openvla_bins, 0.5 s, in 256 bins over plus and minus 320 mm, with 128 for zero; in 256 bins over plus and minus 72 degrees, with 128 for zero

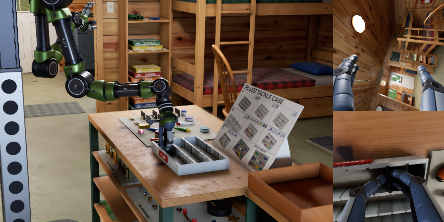R -1 145 2072, -3 95 32, -36 -30 88, 2, tips 0 -11 145, 12 9 146, -12 9 147. L -424 -548 2920, 35 -51 78, 9 85 51, 126, tips 0 75 145, 12 -74 147, -12 -74 147. Base. Camera 718, 1 -97 -26

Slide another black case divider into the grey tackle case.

127 115 132 128 122 127 53 128 124 128 128 132 128 128 132 128 128 128 128 128 128 128 255 128 128 128 128 128 128 128 128 128 128 128 128
